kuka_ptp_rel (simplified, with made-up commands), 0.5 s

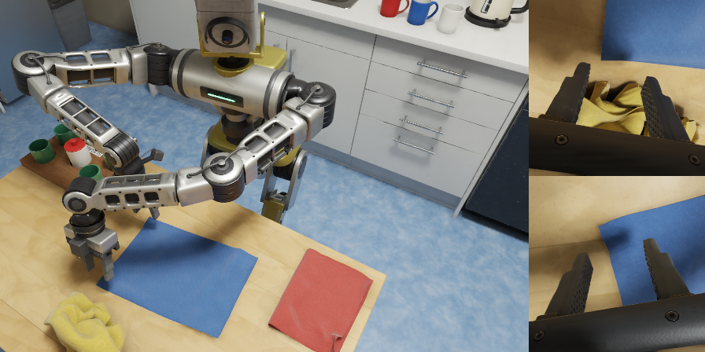R joints 107 40 -115 124 -87 67 -99, 344 -118 862, 0 7 -100, 0 100 7, 50. L joints 84 -17 -88 45 -112 85 58, 532 -116 861, 25 6 -97, 7 99 8, 50. Torso joints 348. Base. Camera 832 422 1691, -64 -27 -72, -40 92 1

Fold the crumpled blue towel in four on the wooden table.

R: PTP_REL {A1 -4.48, A2 -0.89, A3 -2.22, A4 -1.16, A5 -5.35, A6 -3.17, A7 1.67}
L: PTP_REL {A1 -3.08, A2 -1.25, A3 -1.58, A4 -3.46, A5 -0.93, A6 -3.25, A7 -1.17}
